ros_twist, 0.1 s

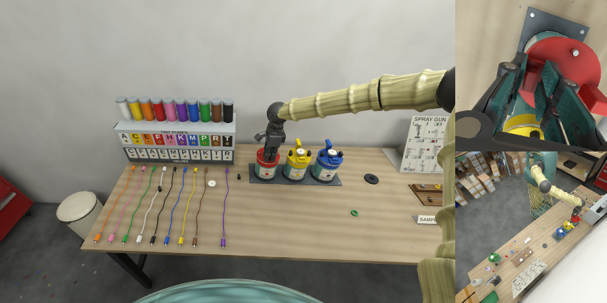R 791 -199 171, 0 0 -100, 100 -4 0, 21. Base. Camera 133 -1 819, 73 0 -68, -1 -100 0

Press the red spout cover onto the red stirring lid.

twist: {linear: {x: 0.000, y: 0.000, z: 0.000}, angular: {x: 0.00, y: 0.00, z: 0.00}}
gripper: {position: 0.021}
cmd_vel: {linear: {x: 0.000, y: 0.000}, angular: {z: 0.00}}
